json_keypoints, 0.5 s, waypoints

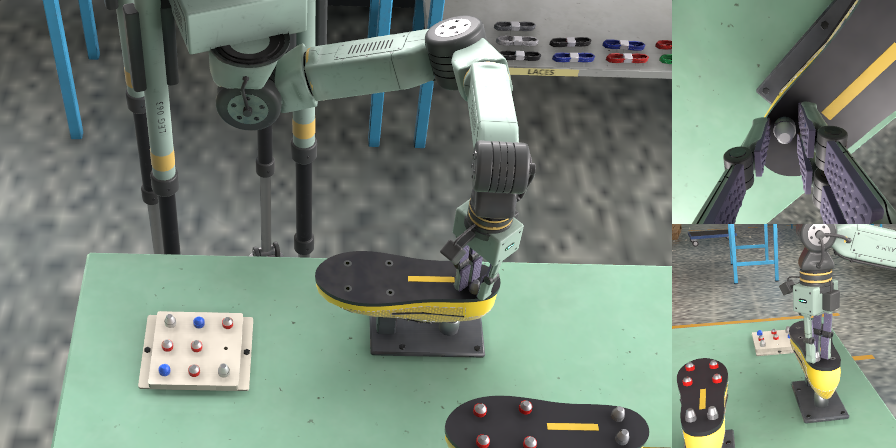R 717 198 155, 0 0 -100, -93 -37 0, 22. Base. Camera 1589 -390 1460, -61 25 -76, 34 94 4
{"arm": {"points": [716.3, 197.9, 274.9, 736.1, 206.0, 155.0, 697.0, 190.3, 154.9]}, "base": [0.0, 0.0, 0.000]}

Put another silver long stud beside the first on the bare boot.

{"arm": {"points": [712.2, 169.6, 308.0, 732.9, 179.0, 188.1, 691.9, 160.4, 188.0]}, "base": [-0.1, -0.2, 0.000]}
